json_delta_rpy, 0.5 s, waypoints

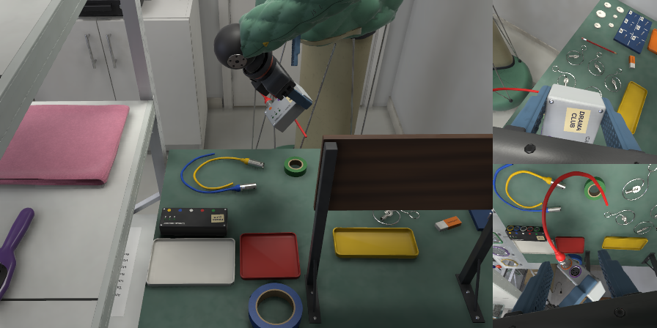R 448 302 303, 37 38 -85, -86 48 -16, 58. L 500 416 288, -64 26 -72, 36 93 2, 60. Camera 1157 1017 924, -46 -55 -69, -76 65 -1

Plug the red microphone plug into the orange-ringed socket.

{"right": {"position": {"x": -0.6, "y": -1.7, "z": -0.4}, "rotation": {"roll": 0.1, "pitch": 0.3, "yaw": -0.1}, "grip": 0.55}, "left": {"position": {"x": 100.7, "y": 29.1, "z": -42.5}, "rotation": {"roll": -0.7, "pitch": -20.1, "yaw": 29.7}, "grip": 0.45}}
